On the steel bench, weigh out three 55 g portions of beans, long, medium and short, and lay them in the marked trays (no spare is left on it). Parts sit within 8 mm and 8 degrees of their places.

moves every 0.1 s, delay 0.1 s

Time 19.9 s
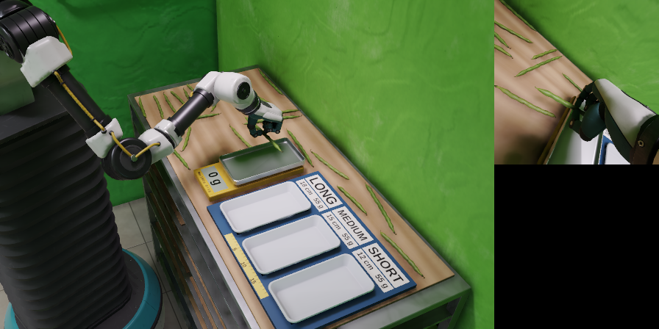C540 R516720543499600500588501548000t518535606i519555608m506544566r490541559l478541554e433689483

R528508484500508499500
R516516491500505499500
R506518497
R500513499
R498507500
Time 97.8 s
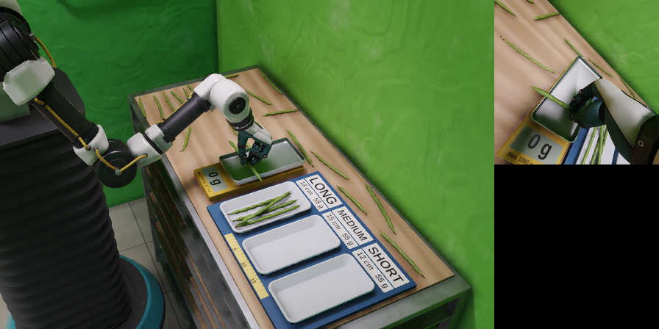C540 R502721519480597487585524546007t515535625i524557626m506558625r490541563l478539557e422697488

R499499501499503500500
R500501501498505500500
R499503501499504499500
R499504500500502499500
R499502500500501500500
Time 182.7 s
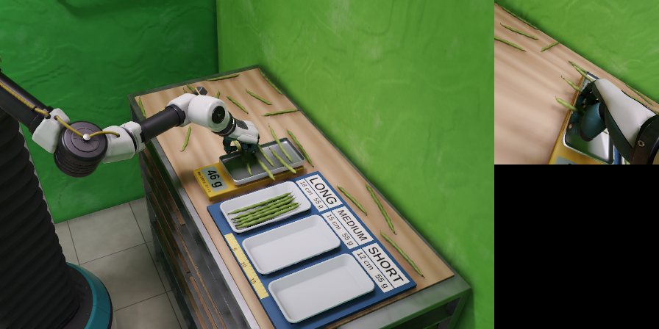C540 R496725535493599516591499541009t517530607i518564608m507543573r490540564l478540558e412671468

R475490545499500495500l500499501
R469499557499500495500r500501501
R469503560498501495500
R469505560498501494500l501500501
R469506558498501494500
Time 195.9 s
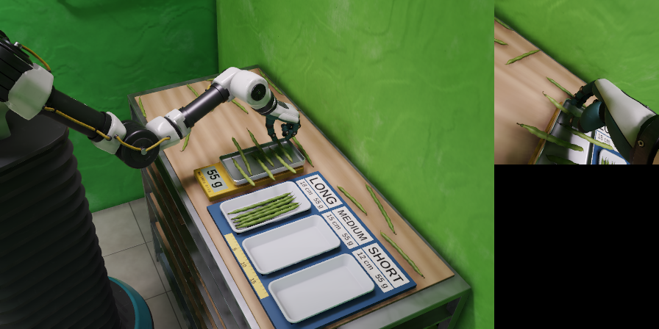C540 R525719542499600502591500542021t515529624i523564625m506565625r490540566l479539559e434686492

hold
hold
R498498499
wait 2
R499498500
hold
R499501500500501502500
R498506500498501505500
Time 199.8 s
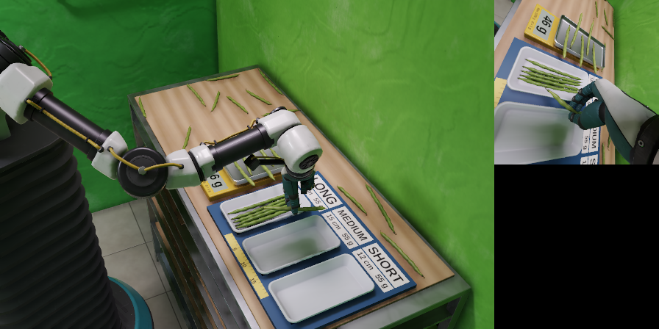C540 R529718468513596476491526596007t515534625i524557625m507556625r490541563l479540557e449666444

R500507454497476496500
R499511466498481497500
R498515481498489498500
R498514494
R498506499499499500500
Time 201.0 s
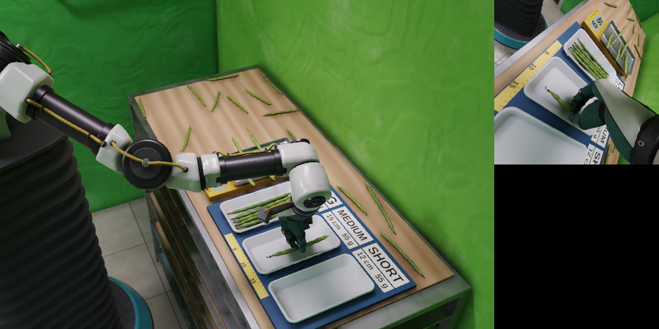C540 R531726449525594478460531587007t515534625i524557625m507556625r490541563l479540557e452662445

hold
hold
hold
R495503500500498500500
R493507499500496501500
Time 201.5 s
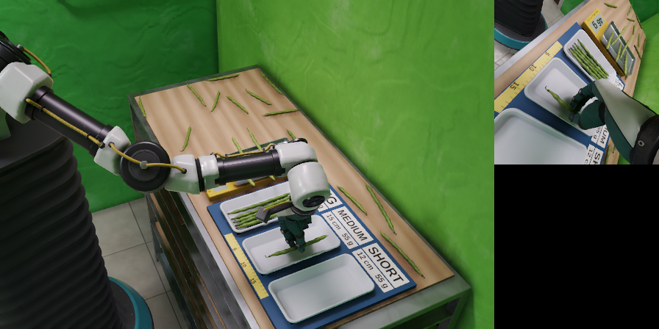C540 R530725449526594478460531587007t515534625i524557625m507556625r490541563l479540557e452662444

R493508499
R496506500499499500500
R497503500
hold
hold
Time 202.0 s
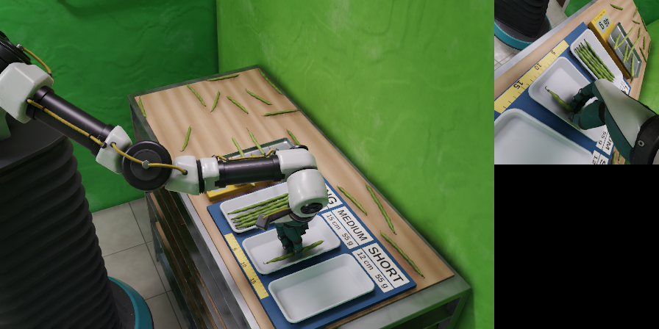C540 R529730448525594479457531585007t515534625i524557625m507556625r490541563l479540557e452663446

Rt500503499m500499500
Rt500501500i500499500
Rt500499500i500501500m500501500
Rt500497500i500503500m500503500
Rt500496500i500504500m500504500
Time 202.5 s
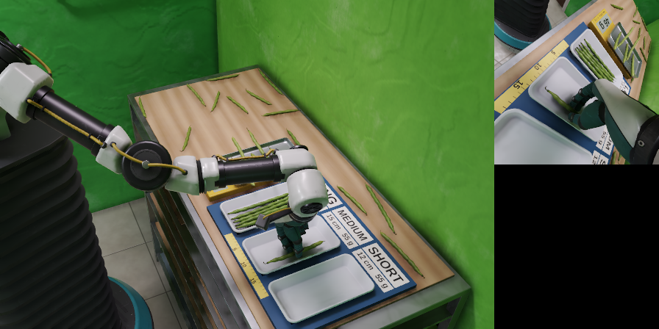C540 R529730448525594479457531585009t515533625i524557625m507557626r490541563l479540557e452663446

Rt500497500m500504500
Rt500499500i500502500r500500501l500500501
hold
R497495502t500501500
R497485508501504500500r500500501l500499501
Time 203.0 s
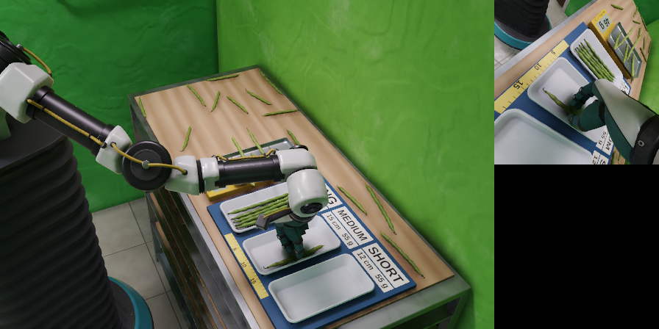C540 R529730449525594479457531585016t515531625i524561625m507561626r490541564l479540558e452663445

R497475516502510500500t500501500r500500502
R497476529503519500500l500500501
R496482543504526500500r500499501l500500501
R495487550505530500500
R496490551505531500500
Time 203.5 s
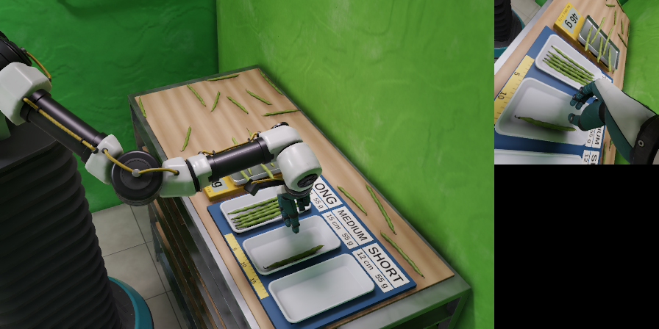C540 R528720463518595476485527595015t515531625i524561625m507561626r490540566l478539559e448664438

R497491550505531500500
R497491549505531499500
R496491549505531498500
R496491550505531497500
R497490550504531497500
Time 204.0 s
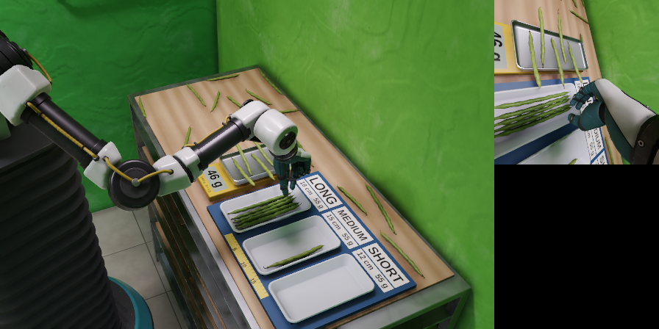C540 R526716493506597478546517587015t515532625i524561625m507561626r490540566l478539559e443676446

R497491550503531497500
R497492549503531496500t500501500
R497494545502529496500
R497498539501526496500
R497503533501521497500
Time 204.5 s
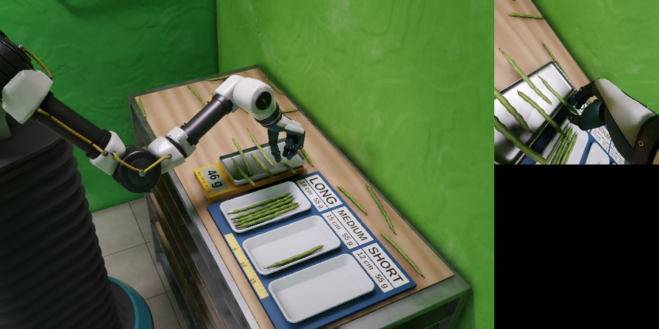C540 R524713516501598482583509555014t515532625i524561625m507561626r490540566l478539559e439686470

R497511520500513498500
R498515508499506499500
R498511501
R499503500500500499500
hold
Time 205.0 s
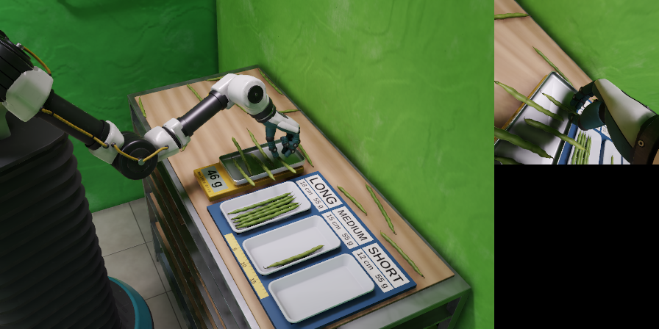C540 R524719524500598482591507540014t515532625i524561625m507561626r490540566l478539559e434689485

R498498500
R498499500t500497500i500503500m500503500
R499504499
R500509498
R500510499
R499508500
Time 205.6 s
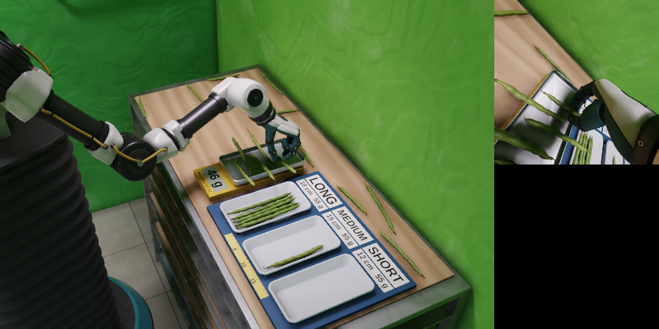C540 R524722524500598482591507540019t515530625i524564625m507564626r490540566l478539559e434689484

hold
hold
hold
hold
hold
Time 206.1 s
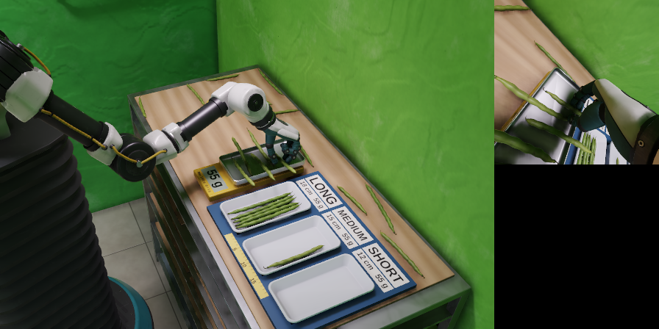C540 R524724524501598482591507540020t515530625i524564625m507564626r490540566l478539559e433690484

R499498499
R500498499
hold
R500498500
hold
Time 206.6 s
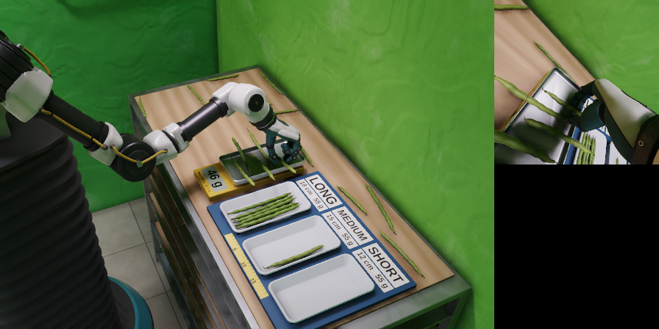C540 R524724523500598482591507540020t515530625i524564625m507564626r490540566l478539559e433689484

hold
Rt500507500i500495500m500494500
hold
Rt500507500i500494500m500494500
Rt500506500i500494500m500494500
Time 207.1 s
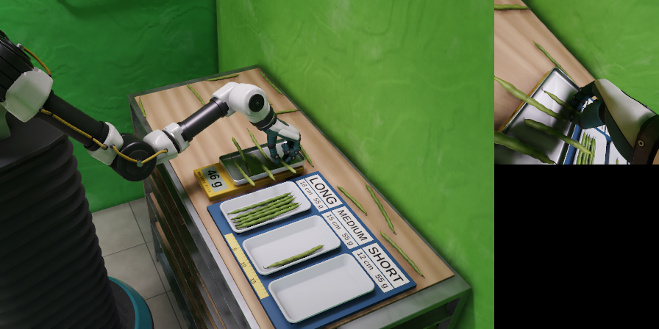C540 R525724523501598482591507540009t515536625i524559626m507559626r490540566l478539559e433689484

Rt500501500i500494500m499499500
Rt500505498i499498499m499498498
R498496499r500501499l501500499
R498484497500498500500i499500499m500498499r500501498l501500498
R499471491500494501500
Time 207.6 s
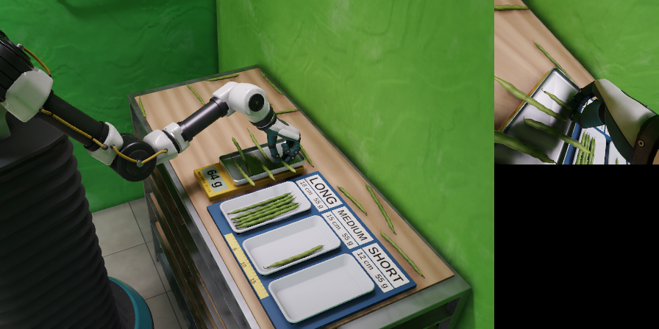C540 R525723523500598482591507540007t515536625i524558626m506558625r490540565l479539559e434689484

R500473476500485504500
R500483461499475507500
R500492454498470507500r500500499l500500499
R500497453498469507500
R500500454498469507500
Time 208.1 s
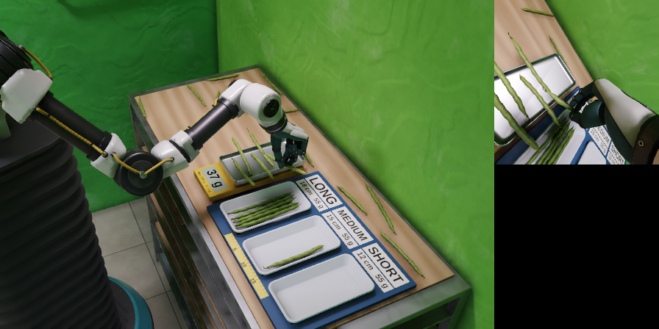C540 R525715503499598479564517575007t515537625i524558626m506558626r490541563l479539557e443681459

R500501455497470507500
R499501455495470506500
R499501454495470506500
R500501454494470505500
R500501455494471504500
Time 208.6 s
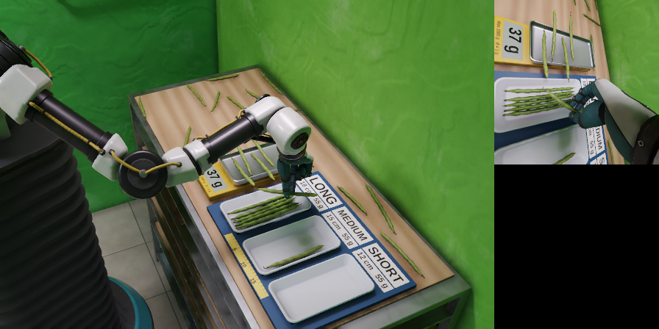C540 R526716478502595470511529595007t515537625i524558626m506558626r490541563l479539556e449669448

R499502457493471503500
R498503458493472502500
R497505462494475501500
R498508469495480500500
R498513481496487500500
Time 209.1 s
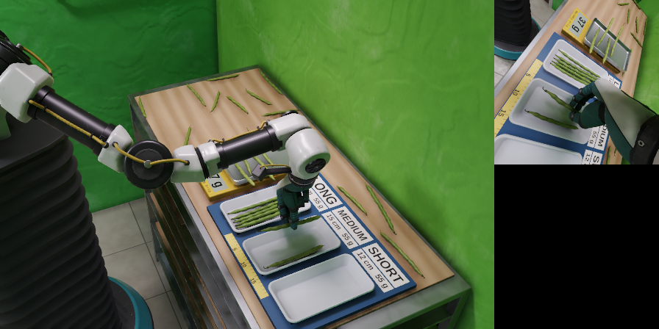C540 R527719456515592464466539586007t515537625i524558626m506558626r490541563l479539556e452664449

R497516491497493500500
R497510497
R498502500
hold
hold
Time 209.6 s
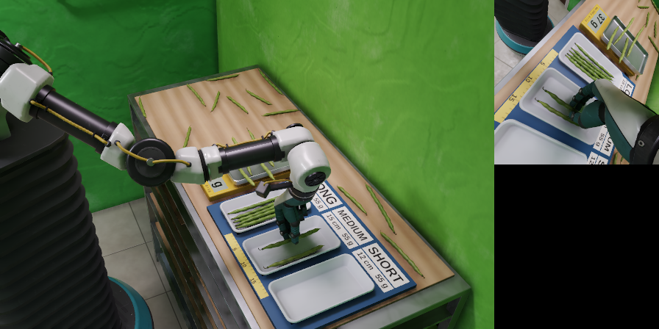C540 R527725454517591463461541583007t515537625i524558626m506558626r490541563l479539556e453665451

hold
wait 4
R497502500501499499500
R498507500501498498500
R498508499
R498506500500499500500
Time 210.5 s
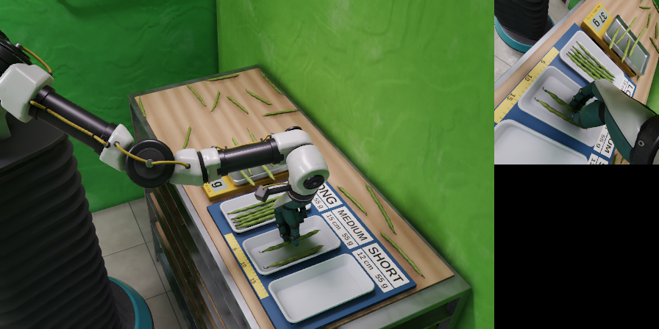C540 R527727454519591464460541582007t515537625i524558626m506558626r490541563l479539556e452666451

R498502500
R498499501
R497498501500500499500
hold
hold
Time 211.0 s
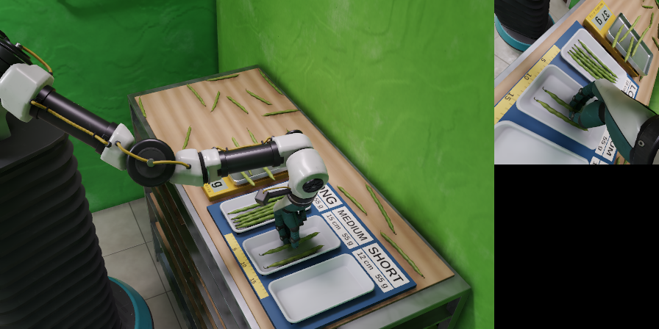C540 R527729454519591464460541582007t515537625i524558626m506558626r490541563l479539556e452666452

Rt500503499m500498499
Rt500501500i500499500m500499500
Rt500499500i500501500m500501500
Rt500497500i500504500m500504500
Rt500496500i500505500m500505500
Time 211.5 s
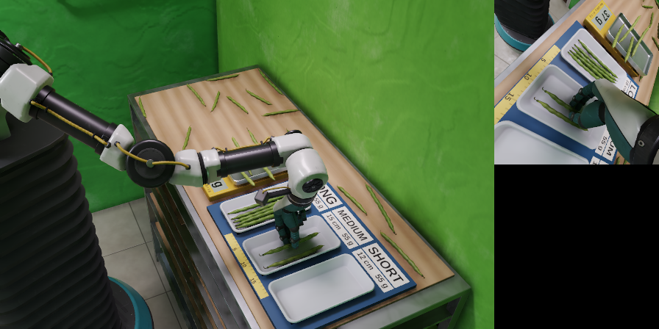C540 R527729454519591464460541582009t515535625i524559626m506559626r490541563l479539556e452666452

Rt500496500i500503500m500503500
Rt500498500r500500502l500500502
Ri500499500
R498495501500501500500
R496485509501505501500r500500501l500500501
R494474521502511502500l500500501
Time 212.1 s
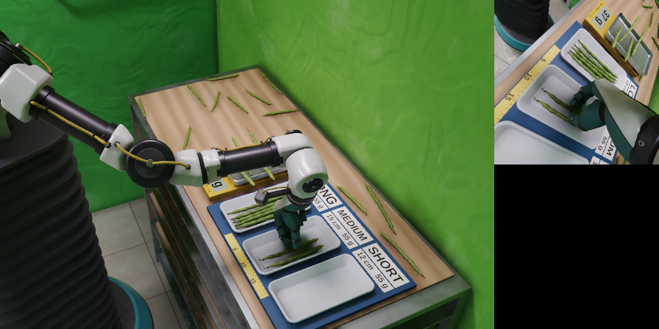C540 R527728454519591464460541582016t515532625i524562626m506563626r490540565l479539558e452666452

R491475538504522504500r500500501
R490482554506531505500
R488488561507534505500
R488490561508535504500m500499500
R488491560508535503500
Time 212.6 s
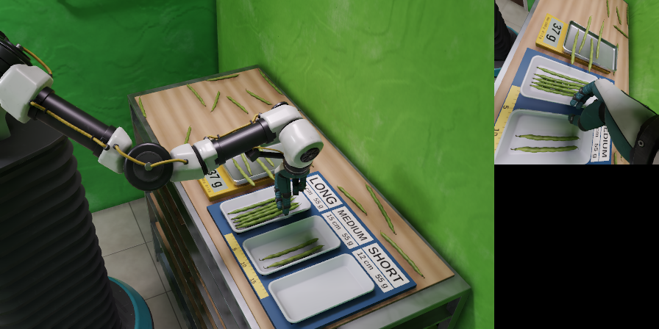C540 R523719476498595468496532595016t515531625i524562626m506563626r490540566l479539559e450669452

R488490559509535502500
R487490559509535501500
R486491559509534501500
R486491559509534499500
R486492557508533498500
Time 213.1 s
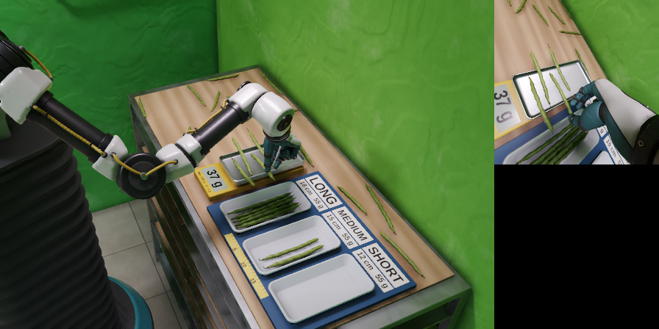C540 R516715509481598491555518582016t515531625i524562626m506562626r490540566l479539559e444679457

R487496552508530498500
R490501543506525498500
R493510527503516498500
R496517512502507498500
R498513503501502499500
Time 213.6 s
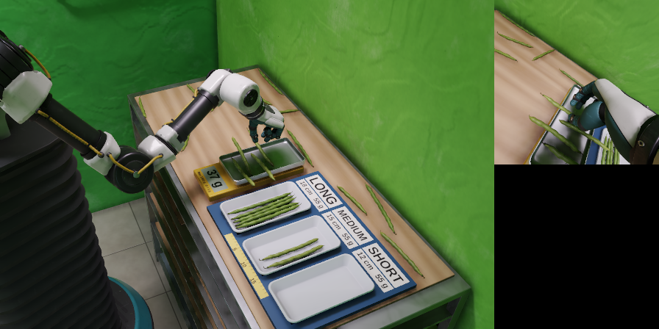C540 R510716536485598512588507547015t515531625i524562626m506562626r490540566l479539559e431692476

hold
hold
hold
R498504501t500498500i500502500m500503500
R499510500
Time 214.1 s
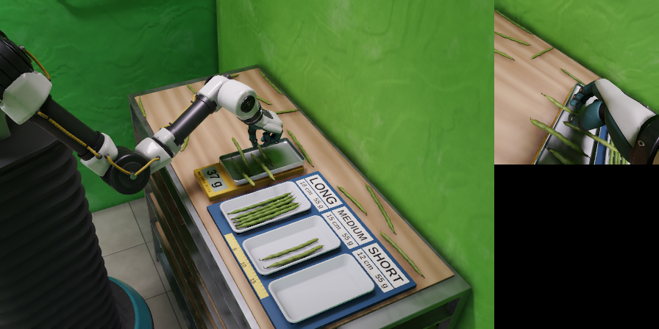C540 R510719536486598513588507546015t515531625i524562626m506562626r490540566l479539559e431692476

R499511500
R499508500
R499504500
hold
hold
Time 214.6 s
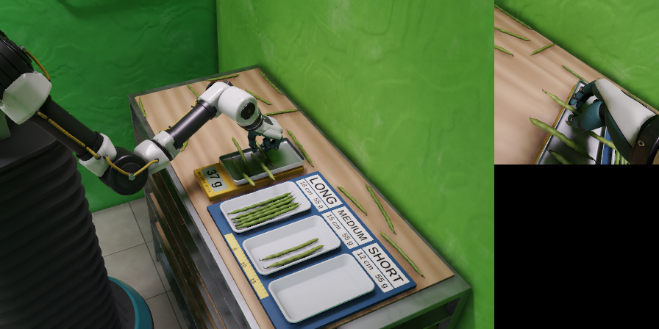C540 R510724536486598513588507546020t515530625i524564626m506565626r490540566l479539559e430693477

hold
hold
R499498499
hold
hold
R499498500
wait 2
Rt500507500i500494500m500494500
hold
Rt500507499i500493499m500494499
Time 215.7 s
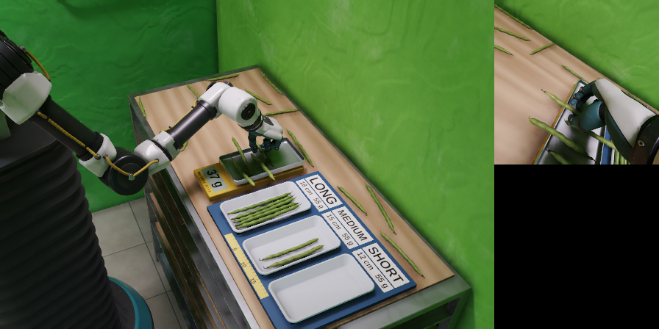C540 R511724536486598513588507546014t515533625i524561626m506562626r490540566l479539559e430693476

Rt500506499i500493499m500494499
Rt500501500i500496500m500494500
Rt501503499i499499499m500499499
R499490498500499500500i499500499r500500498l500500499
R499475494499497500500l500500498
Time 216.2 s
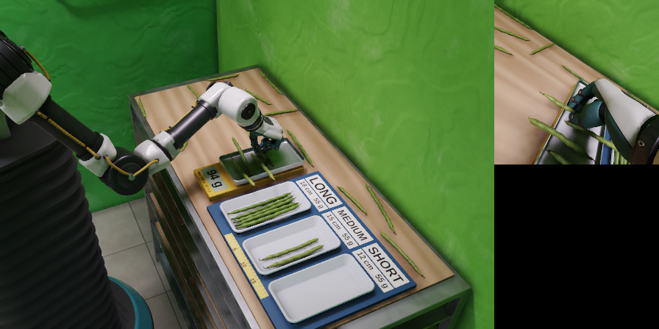C540 R511724536486598513588507546007t515535625i524556626m507557626r490540566l479539559e430693476

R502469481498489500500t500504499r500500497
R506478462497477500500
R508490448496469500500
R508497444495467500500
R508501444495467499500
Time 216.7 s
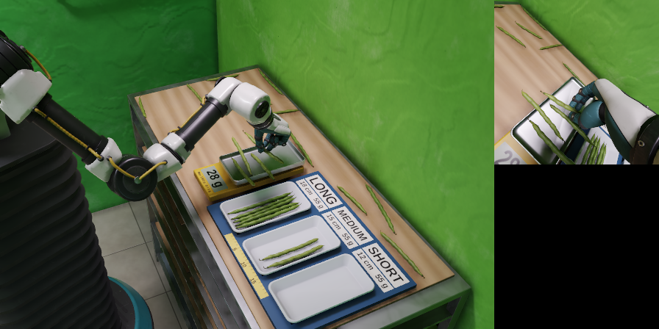C540 R513714521484599503571509570007t515536625i524557625m507558625r491540563l478539557e439685460

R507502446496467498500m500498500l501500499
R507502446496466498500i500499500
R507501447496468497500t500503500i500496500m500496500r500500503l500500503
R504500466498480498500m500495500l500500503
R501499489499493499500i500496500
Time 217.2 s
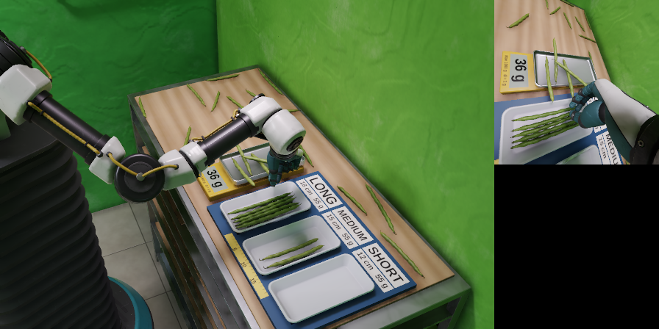C540 R518716490491599486517515597001t515540624i524555625m507556625r491540563l479539557e447670445

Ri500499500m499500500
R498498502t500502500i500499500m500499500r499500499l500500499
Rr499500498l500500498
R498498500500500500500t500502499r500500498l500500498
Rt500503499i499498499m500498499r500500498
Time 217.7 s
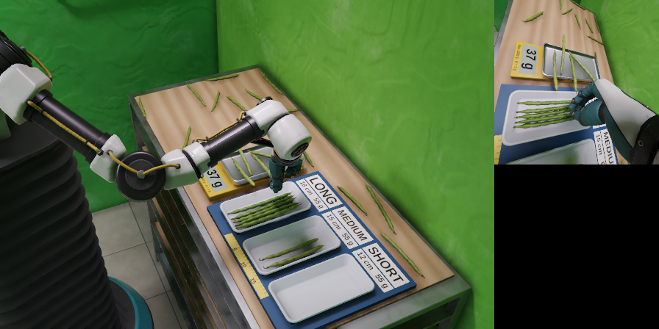C540 R519716487492599485511516598000t515542624i524552625m507552625r490540564l478539558e448669445

Rl501500499
R498498510501503499500t500500499i500501500m500501500
R498497524502506497500t500494500i501507501m500507500r500500502l500500501
R497497538503509496500t500488500i501511500m500512500l500500502
R497497548505512494500t500488501i500511500m500511500r500500502
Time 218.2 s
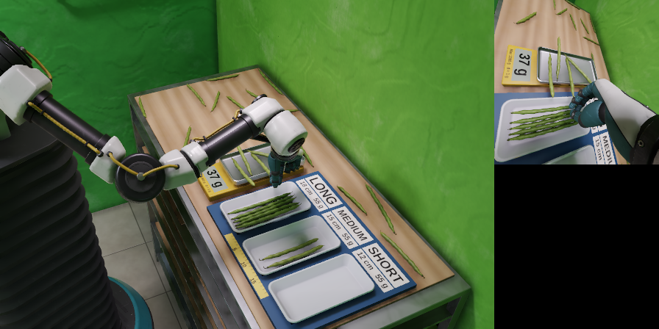C540 R519716496494599488520513597007t515537624i524558625m507558625r490540564l479539558e446673447

R497497550505513494500r500500502
R496497549504513494500l500500501
R497498544503511494500
R497500537503509495500t500499500i500501500
R498502528502507496500
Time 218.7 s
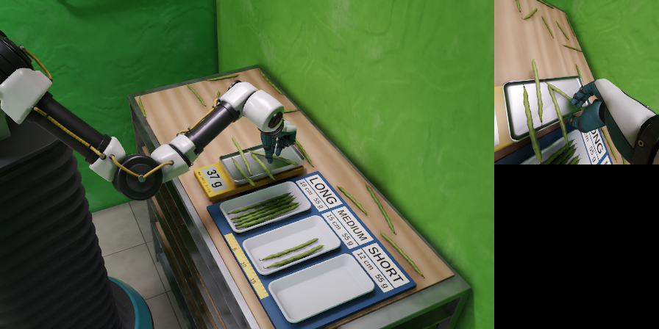C540 R518716519502600495540503592021t515529625i524565625m507565625r490540566l478539560e442682459

R498505519501505497500
R498505510501503498500
hold
hold
hold
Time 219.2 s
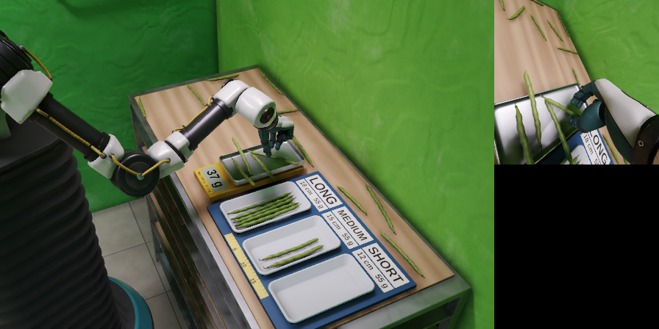C540 R518718526505600497546500589022t515528624i524565625m507565625r490540566l478539560e438686467

R498506501500499500500
R498513503
R498514502500499500500
R499510500
R499505500
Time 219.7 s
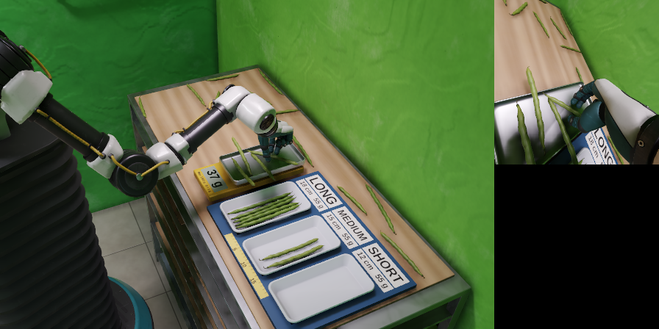C540 R518724527505600497544500590022t515528624i524565625m507565625r490540566l478539560e437688469

hold
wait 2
Rt500505500i500495500m500495500
hold
Rt500505500i500495500m500495500
Rt500505500i500495500m500495500
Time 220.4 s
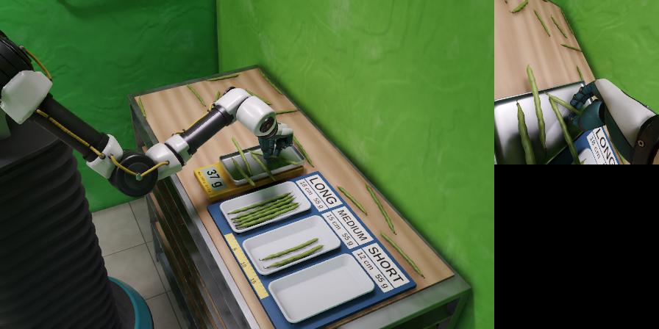C540 R518725527505600497545500590014t515532624i524561625m507561625r490540566l478539560e437688469

Rt500505500i500495500m500495500
Rt500505500i500494500m500495500
Rt500501500i500497500m500499500
Rt500504499i499499499m499498499r500500499l501500499
R498494500t500504498r500500498l501500498
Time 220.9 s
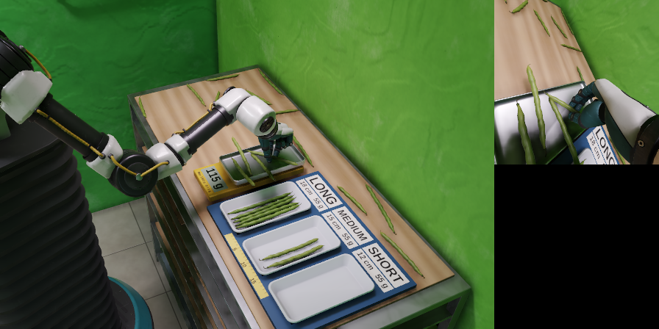C540 R518724527505600497545500590007t515535625i524556626m507557626r490540566l479539560e437688469

R498486500r500500497
R499478500m500499499l500500498
R499474500
R499478499
R498489500
